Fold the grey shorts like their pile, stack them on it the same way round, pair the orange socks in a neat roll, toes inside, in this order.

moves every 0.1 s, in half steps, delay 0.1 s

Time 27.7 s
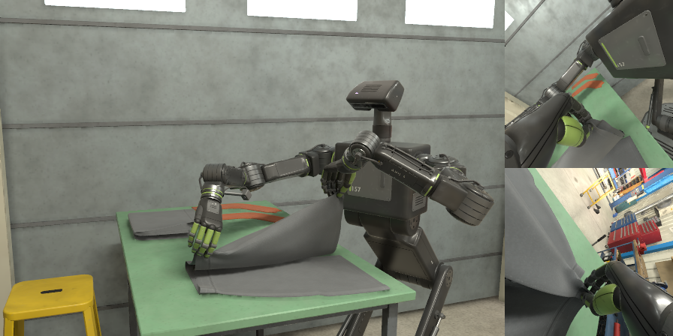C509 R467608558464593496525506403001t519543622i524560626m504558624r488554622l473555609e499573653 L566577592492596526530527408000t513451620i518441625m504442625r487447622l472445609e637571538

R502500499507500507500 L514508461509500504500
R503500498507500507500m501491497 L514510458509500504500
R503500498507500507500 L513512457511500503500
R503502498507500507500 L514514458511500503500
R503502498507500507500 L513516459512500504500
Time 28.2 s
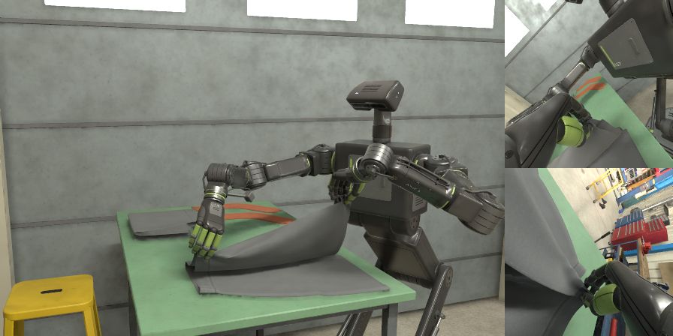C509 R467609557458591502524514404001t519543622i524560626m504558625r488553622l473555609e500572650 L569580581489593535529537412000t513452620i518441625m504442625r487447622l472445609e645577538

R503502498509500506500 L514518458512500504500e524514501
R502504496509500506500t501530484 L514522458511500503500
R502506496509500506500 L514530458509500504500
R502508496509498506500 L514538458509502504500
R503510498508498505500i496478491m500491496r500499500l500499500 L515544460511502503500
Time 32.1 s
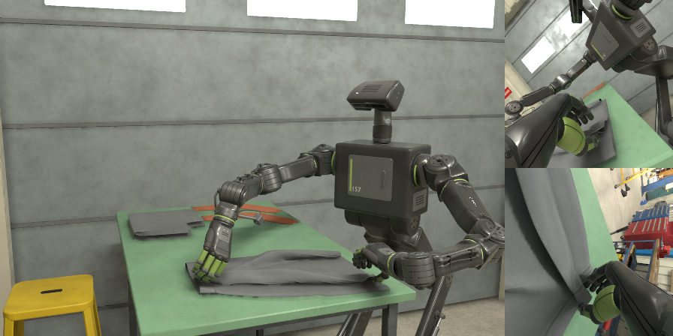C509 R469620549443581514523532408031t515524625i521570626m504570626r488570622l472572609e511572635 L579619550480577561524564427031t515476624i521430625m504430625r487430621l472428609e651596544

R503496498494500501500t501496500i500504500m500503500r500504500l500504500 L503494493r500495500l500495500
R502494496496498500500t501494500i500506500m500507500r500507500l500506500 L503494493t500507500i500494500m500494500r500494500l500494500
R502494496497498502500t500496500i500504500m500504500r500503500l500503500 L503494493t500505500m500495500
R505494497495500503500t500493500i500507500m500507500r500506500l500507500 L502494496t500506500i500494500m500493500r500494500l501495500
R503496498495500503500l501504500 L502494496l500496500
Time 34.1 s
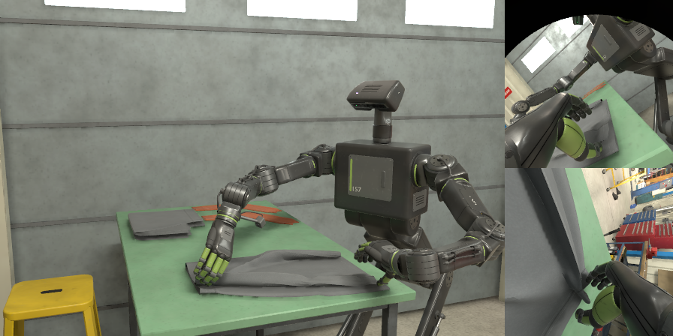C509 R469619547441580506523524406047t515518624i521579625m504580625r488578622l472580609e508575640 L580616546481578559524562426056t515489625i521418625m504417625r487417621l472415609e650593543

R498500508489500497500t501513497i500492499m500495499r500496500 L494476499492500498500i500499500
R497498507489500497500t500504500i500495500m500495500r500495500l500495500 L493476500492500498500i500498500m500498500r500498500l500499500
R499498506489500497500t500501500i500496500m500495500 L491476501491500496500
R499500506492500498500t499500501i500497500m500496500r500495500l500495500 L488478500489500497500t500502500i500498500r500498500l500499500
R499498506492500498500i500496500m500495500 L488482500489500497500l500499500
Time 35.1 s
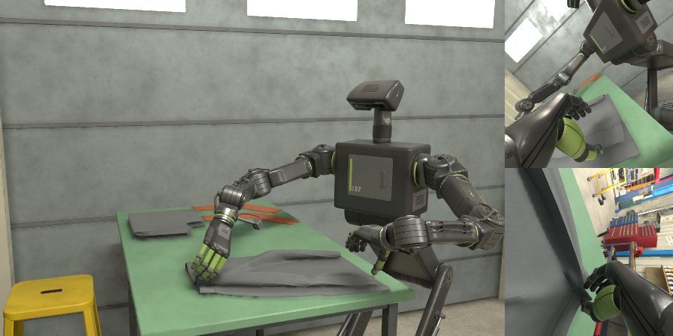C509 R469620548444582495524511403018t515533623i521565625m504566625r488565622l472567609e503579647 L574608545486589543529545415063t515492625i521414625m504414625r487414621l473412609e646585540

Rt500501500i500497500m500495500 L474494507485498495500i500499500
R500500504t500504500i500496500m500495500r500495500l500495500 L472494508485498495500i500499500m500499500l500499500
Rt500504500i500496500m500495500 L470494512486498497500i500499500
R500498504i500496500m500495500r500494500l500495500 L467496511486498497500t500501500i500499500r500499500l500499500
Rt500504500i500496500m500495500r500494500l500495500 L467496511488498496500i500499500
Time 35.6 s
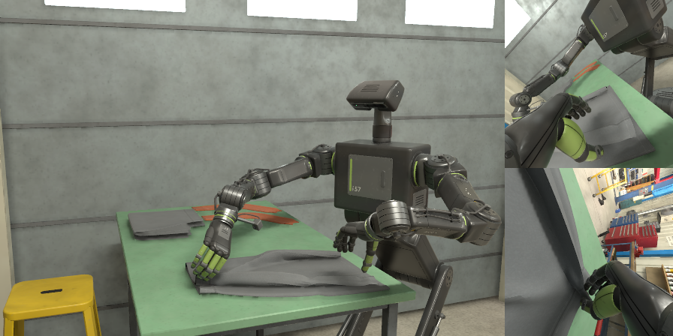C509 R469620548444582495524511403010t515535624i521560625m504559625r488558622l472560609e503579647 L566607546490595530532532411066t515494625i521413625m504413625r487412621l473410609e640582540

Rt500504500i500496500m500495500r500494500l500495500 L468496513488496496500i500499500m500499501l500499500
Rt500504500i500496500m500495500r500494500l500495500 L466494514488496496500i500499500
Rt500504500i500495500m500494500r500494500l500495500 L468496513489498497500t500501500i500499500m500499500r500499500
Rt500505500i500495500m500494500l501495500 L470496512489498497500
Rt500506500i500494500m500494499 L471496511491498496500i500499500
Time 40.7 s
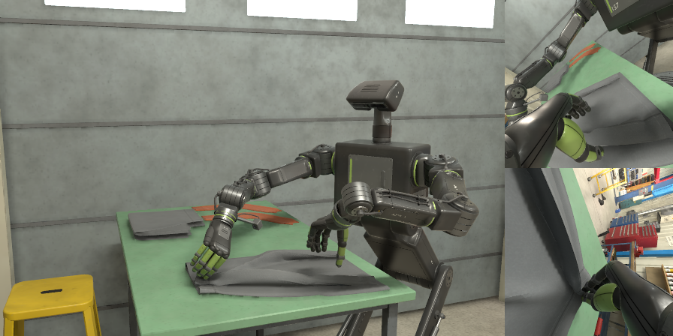C509 R468620548444582495524511403000t516543625i521555627m504549626r488547622l473549609e503579647 L551607549494599513537515408069t515495625i521411625m504411625r487411621l473410609e628578541

R504490495501500502500
R505486492502498503500
R505486492503498505500
R505486490503500505500
R505488490503500505500
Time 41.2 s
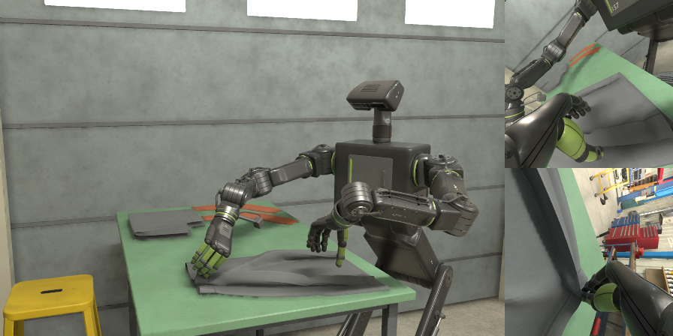C509 R469618546441581497524514404000t516543625i521555627m504549626r488547622l473549609e505577644 L551607549494599513537515408069t515495625i521411625m504411625r487411621l473410609e628578541

R505490490503500505500
R505494490504500507500
R505496490504498507500
R507498489506498506500
R505502490508500505500
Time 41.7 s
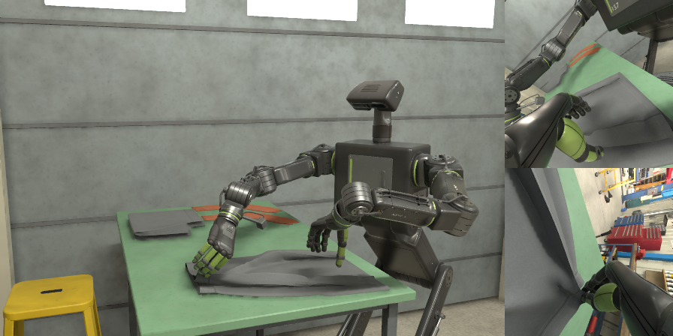C509 R470617542437578500524519405000t516543625i521555627m504549626r488547622l473549609e509575638 L551607549494599513537515408069t515495625i521411625m504411625r487411621l473410609e628578541

R505504490506500506500
R505506490506498506500
R505506492506498506500
R506508494505500504500
R504506495502500503500
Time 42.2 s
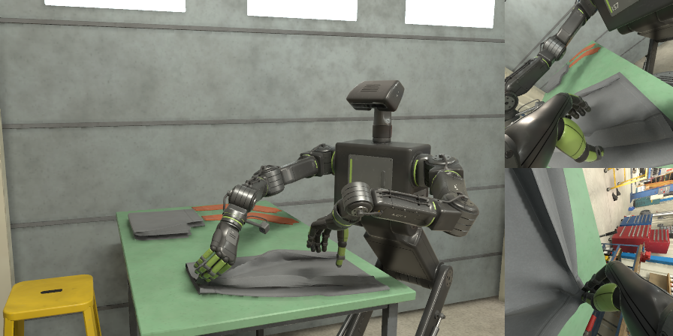C509 R471619539433574504523526406000t516543625i521555627m504549626r488547622l473549609e515573632 L551607549494599513536515408069t515495625i521411625m504411625r487411621l473410609e628578541

R502502499501500502500
hold
hold
hold
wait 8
L513500506497504499500r501501500l499500500
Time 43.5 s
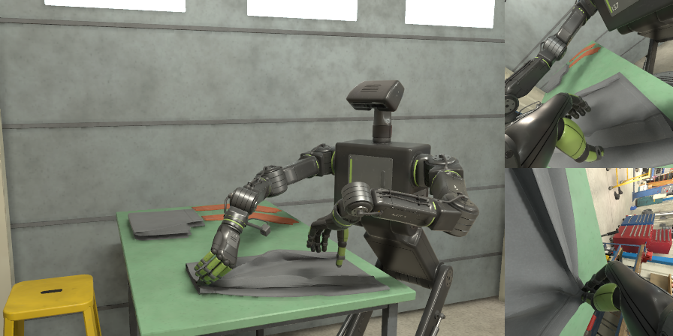C509 R471619539433574505523527407000t516543625i521555627m504549626r488547622l473549609e516573631 L551607549494599513537515408069t515495625i521411625m504411625r487411621l473410609e628578541

L525502510496508498500t501494500i500503500m500502500r501503500l500502500
L531504512496510498500t500497500i500504500m500504500
L533504512494512499500t501492500i500505500m500503500r500505500l500503500
L536508513494514499500t500497500i500504500m500504500l499499499
L534510514493514497500t500493500i500504500r500506500l499502499
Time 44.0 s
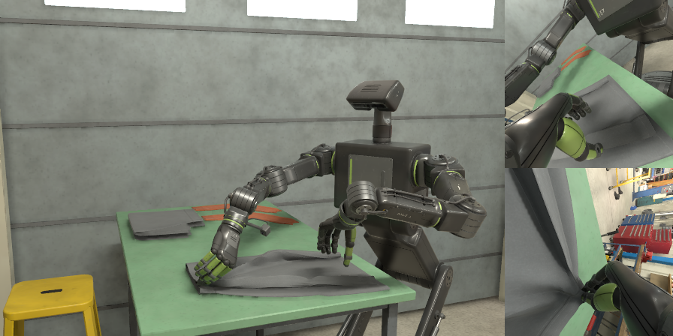C509 R471619539433574505523527407000t516543625i521555627m504549626r488547622l473549609e516573631 L559609552497600509527510404058t515488625i521416625m504415625r488416621l473418611e634579540

L533514512493514497500t501482497i500510499m500506499
L531516512493516497500t500497500i500505500m500505500r500505500l500503498
L527520509493516497500t499502500i500503500m500505500l500500499
L522522510494514499500t499499500i500502500m500501500r500503500l500502500
L519524507494510499500t500491499i500505500
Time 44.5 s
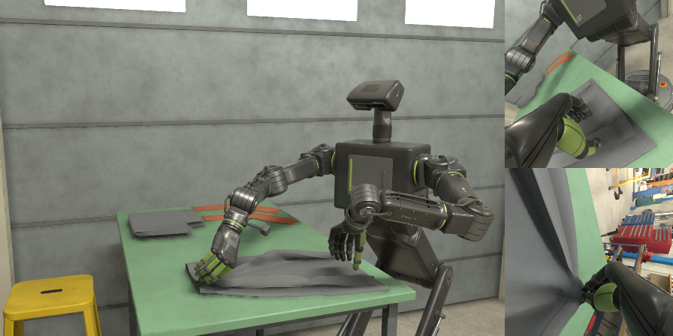C509 R471619539433574505523527407000t516543625i521555627m504549626r488547622l473549609e516573631 L567614554500600504514504401043t515481624i521424625m504422625r488422621l473420609e638581540

L516526507496508500500t500499500i500501500m500501500r500502500l500503500e509504499
L513528506497506499500t500497500i500503500m500504500
L510526505497504499500t500505500i500499500r500502500
L507524503497504499500t500504500
L504520502497504499500
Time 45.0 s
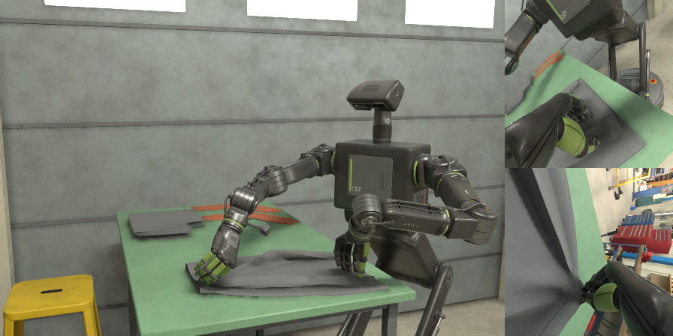C509 R471619539433574505523527407000t516543625i521555627m504549626r488547622l473549609e516573631 L571622554500600500508500400039t515479624i521426625m504425625r488425621l473423609e641583540

L502512503
hold
Lm500499500r500503500l500504500
Lt500495500i500502500m500501500r500505500l500505500
Lt501492499i500504499
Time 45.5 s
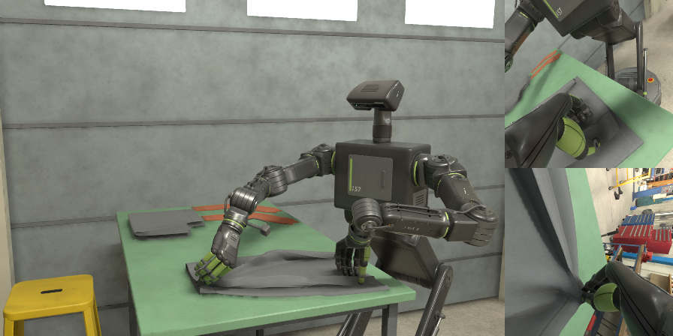C509 R471619539433574505523527407000t516543625i521555627m504549626r488547622l473549609e516573631 L571624555501600500507500400039t515480624i521426625m504425625r488428621l473426609e641584540

L499498503m500502500l500502500
L499500503t500497500i500503500m500502500r500502500l500502500
Lt500500501i500501500l500503500
L501500502t500502501i500500501r500502500
Lm500501500r500502500l500503500
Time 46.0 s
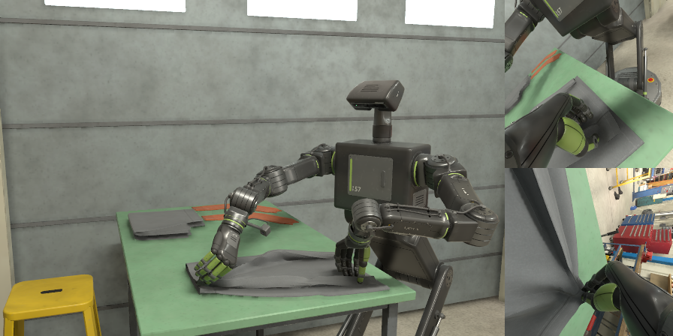C509 R471619539433574505523527407000t516543625i521555627m504549626r488547622l473549609e516573631 L571624555501600500507500400031t516474624i521429625m504428625r488432621l473430609e641584540

L501500502t500501500
Lt500501500r499500500l500499500
Lm500499500r499498500l500497500
L499500503t500497499i500502499m501500500r500501500l500500499
Lt500492499i500505499m500502500l500502500
Lt500492499
Lt500493499
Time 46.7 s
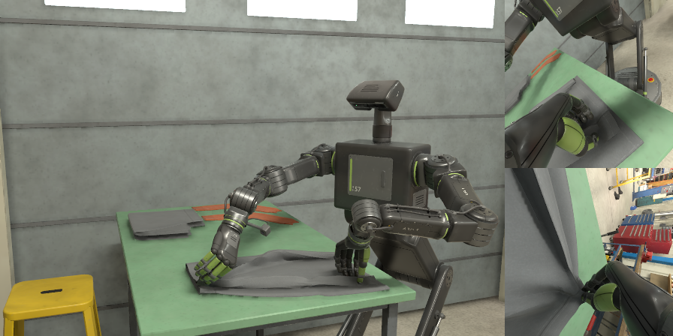C509 R471619539433574505523527407000t516543625i521555627m504549626r488547622l473549609e516573631 L571624555501600500507500400023t515469623i521433625m504429625r488434621l472432609e641584540

Lt500497500i500502500m500502500r500501500l500502500
Lt500498500i500502500m500502500r500502500
L501500502i500502500m500502500r500502500l500502500
Lt500497499i500503500m500503500r500502500l500502500
L501498502t501492498i500506499m500504499r500502500
Lt501489497i500507498m500505499l500502500
Lt502484494i499510497m500506498r500502500
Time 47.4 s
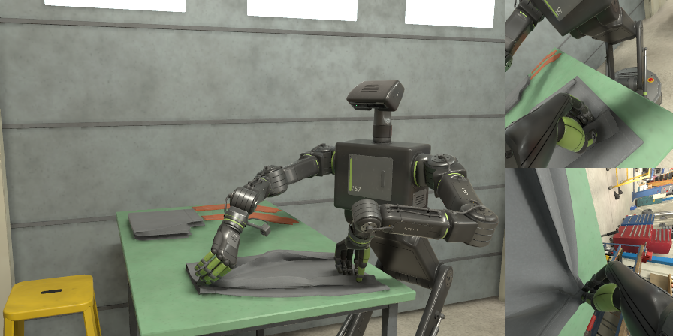C509 R471619539433574505523527407000t516543625i521555627m504548626r488547622l473549609e516573631 L571624555501600500507500400011t516462622i521439624m504433624r488437621l472435609e641584540

L501500502t502485493i499509497m500506498r500502500l500502500
Lt502486494i499509497m500505499r500503500l500502500
Lt502488495l500502500
Lr500502500l500502500
Lt501491497i500509498r500502500l500502500
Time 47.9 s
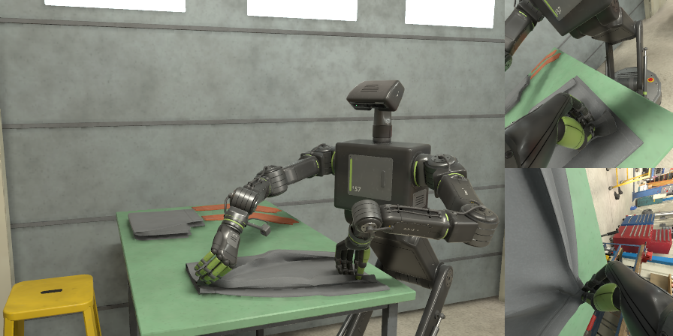C509 R471619539433574505523527407000t516543625i521555627m504548626r488547622l473549609e516573631 L571625555501600500507500400000t516455620i520441624m504441623r488441621l472439609e641584540

Lt501494498i500507499m500500501
Lt501496499i500506499r500502500l500502500
L499500503t500499500i500505499r500502500l500502500
Ll500502500
hold
Lt501494498i500506498m500501500r500501500
L501498502t502486494i500510496m500503499
Lt503480490i500514495m501505499
L501500502t503476487i499517493m501506498l500501500
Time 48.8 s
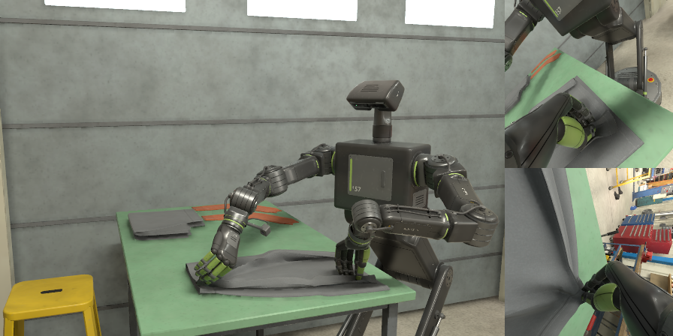C509 R471619539433574505523527407000t516543625i521555627m504548626r488547622l473549609e516573631 L571624555501600500507500400000t516456621i521442625m504443623r488444621l472442609e641584540

Lt503475486r500501500
Lt503475486i499518492m500504498l500501500
Lt503475486i499519492m500504498r500501500l501501500
L499498503t503474486r500501500
Ll500501500
hold
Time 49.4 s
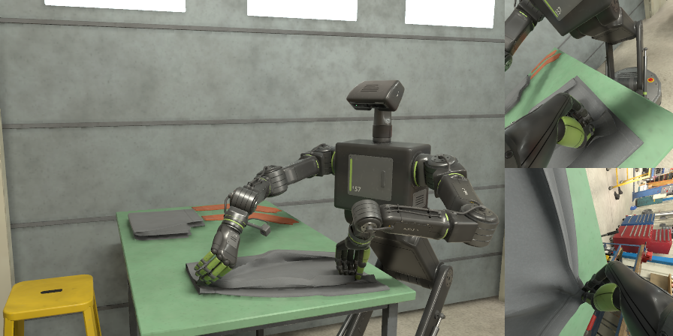C509 R471619539433574505523527407000t516543625i521555627m504548626r488547622l473549609e516573631 L571624555501600500507500400000t514454621i517441625m504445623r488446621l472444609e641584540

L499500503i503520492m500505498
hold
L501500502r500501500
Ll500501500
Rt504536480
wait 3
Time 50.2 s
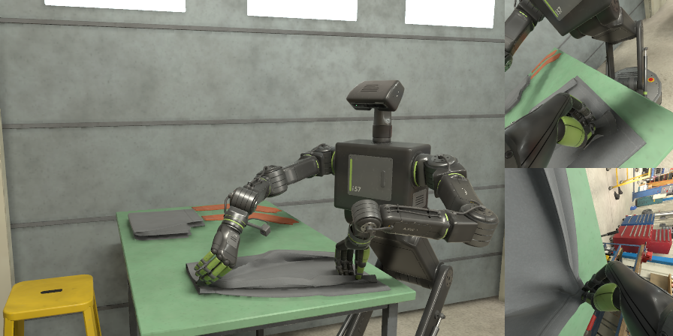C509 R471619539433574505523527407000t517544625i521556627m504548626r488547622l473549609e516573631 L571624555501600500507500400000t517454621i522441625m504445623r488447621l472445609e641584540

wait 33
Ri498474488
L503498501
L502490499503500501500
L503482498506500501500
L502474496508498502500
L504470495510498501500i497521492m500505498
L504468495512498500500
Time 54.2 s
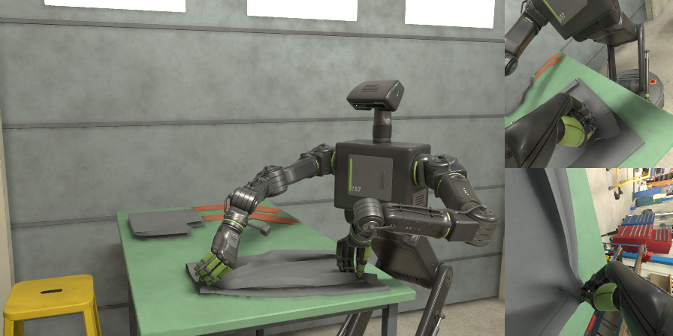C509 R471619539433574505523527407000t518544625i522556627m504548626r488547622l473549609e516573631 L571620554500600505508505400000t517454621i522441625m504445623r488447621l472445609e641583540

L503468493512498500500t503475486r500501500
L503464493513496502500i501522491m501505498
L504462495513496502500t505474486l500501500
L506462494513496502500m501506498
L505464492515496502500r500501500
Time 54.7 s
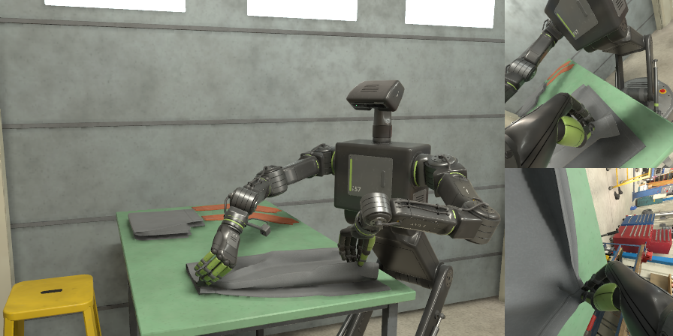C509 R471619539433574505523527407000t518544625i522556627m504548626r488547622l473549609e516573631 L572612552498599517511517402000t515454621i519441626m504445623r488448621l472446609e641582540

L506466491515494502500
L505466492513494502500t504473485i500523490
L506468494513496502500
L504472495513496502500
L505476497510496501500m500507497l501501500
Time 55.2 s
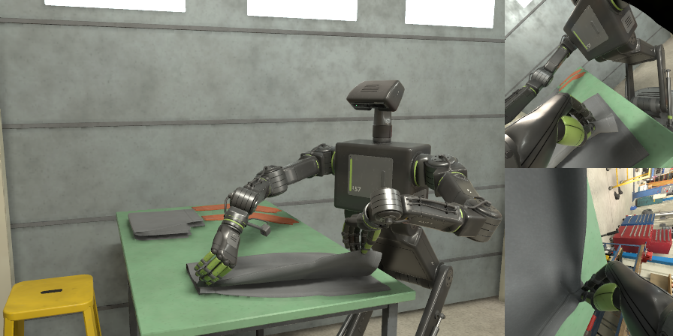C509 R471619539433574505523527407000t518544625i522556627m504548626r488547622l473549609e516573631 L573603550495595530514530406000t516453622i522441626m504445624r488448622l472446609e642581539

L503480498507498500500
L503488501r500501500
hold
hold
hold
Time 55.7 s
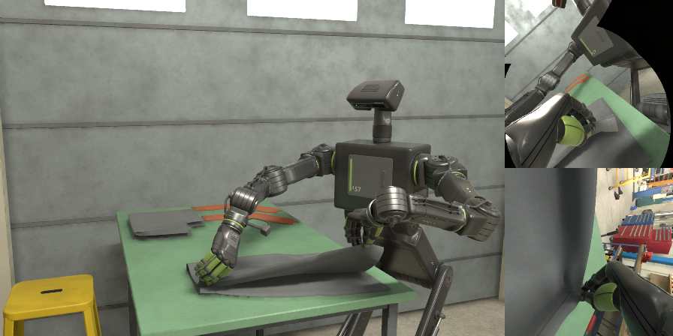C509 R471619539433574505523527407000t518544625i522556627m504548626r488547622l473549609e516573631 L574600549494594534516534407000t517453622i522441626m503445624r488449622l473447609e642580539

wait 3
R500498504501500502500 L502502499503500501500
L504508495506498501500
R501500502 L505514492507498500500
R501500502501500502500 L504516491508498502500e500502500
R502500503503500501500 L505516492508498502500e501506502
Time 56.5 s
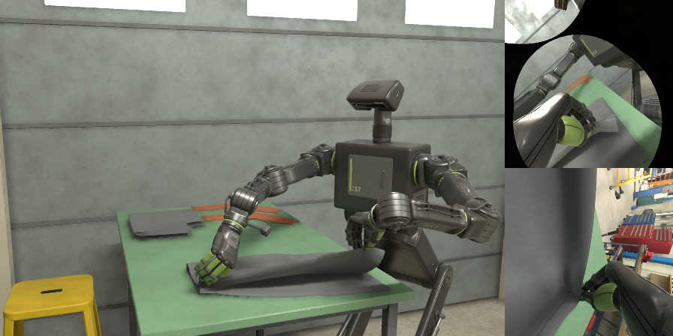C509 R471620539432573505523528407000t518544625i522556627m504548626r488547622l473549609e517573630 L574602547494592538516539409000t517453622i522441626m503445624r488449622l473447609e642582539

R500500504503500501500 L506518491508496502500e499512503
L505520492511498503500e496514505
R500500504501500502500 L504524491513498502500
R500500504504500502500 L505524492513498502500
L505524492511496503500
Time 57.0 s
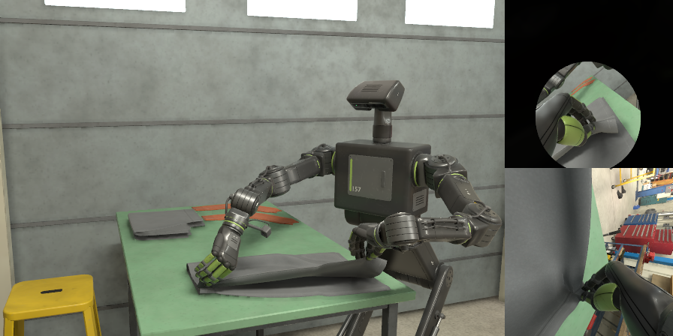C509 R471620539431572507523530407000t518544625i522556627m504548626r488547622l473549609e519573628 L575609545491588547518548414000t517453622i522441626m503445624r488449622l473447609e642585540

R502500503 L506526494511496503500
R500500504501500502500 L504526495511498503500
R500502504503498501500 L502524496511498503500
R500500504503498501500 L502522496511498503500
R502500503501500502500 L503522498508498502500
